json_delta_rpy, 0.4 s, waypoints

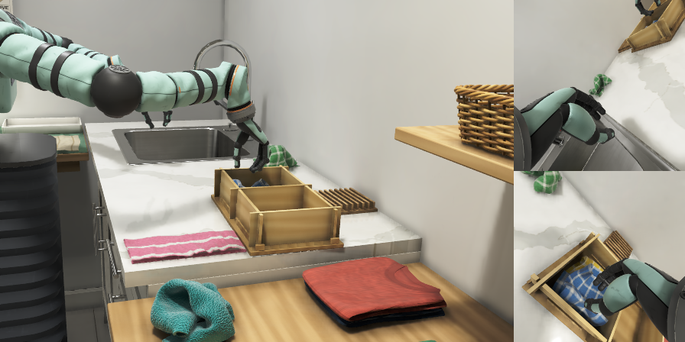R 574 -272 107, -28 2 -96, 96 -5 -28, 25, tips 13 20 104, 18 58 105, 4 58 105. L 450 180 124, 20 -7 -98, -92 34 -21, 27, tips 12 -19 105, 18 -58 105, 3 -58 105. Base. Camera 167 -1450 443, 33 90 -27, 94 -34 3

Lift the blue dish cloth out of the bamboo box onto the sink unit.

{"right": {"position": {"x": -6.3, "y": 11.4, "z": -21.2}, "rotation": {"roll": 0.2, "pitch": 11.9, "yaw": 0.0}, "thumb": {"thumb_x": 0.1, "thumb_y": 0.2, "thumb_z": 0.0}, "index": {"index_x": 0.0, "index_y": -0.4, "index_z": 0.0}, "middle": {"middle_x": 0.0, "middle_y": -0.4, "middle_z": 0.0}}, "left": {"position": {"x": -0.2, "y": -0.1, "z": 0.1}, "thumb": {"thumb_x": -0.1, "thumb_y": -0.3, "thumb_z": -0.1}, "index": {"index_x": 0.0, "index_y": -0.7, "index_z": 0.1}, "middle": {"middle_x": 0.0, "middle_y": -0.1, "middle_z": 0.0}}, "base": {"forward": 0.1, "left": 0.0, "turn_left": 0.0}}
